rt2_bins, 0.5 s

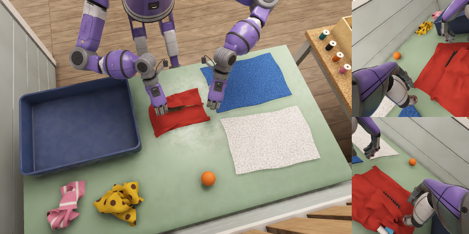R 514 -82 70, 1 0 -100, 99 11 1, 33, tips 15 23 124, 21 71 125, 4 71 125, -13 71 122. L 552 140 75, 0 0 -100, -90 43 0, 21, tips 15 -29 125, 21 -65 126, 4 -65 126, -13 -65 122. Base. Camera 955 -135 1040, -36 10 -93, 25 97 1

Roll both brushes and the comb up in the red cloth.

0 86 148 124 127 128 122 167 128 128 128 128 128 128 128 128 128 128 128 128 102 134 127 129 129 96 199 128 128 128 128 128 128 128 128 128 128 128 128 128 128 128
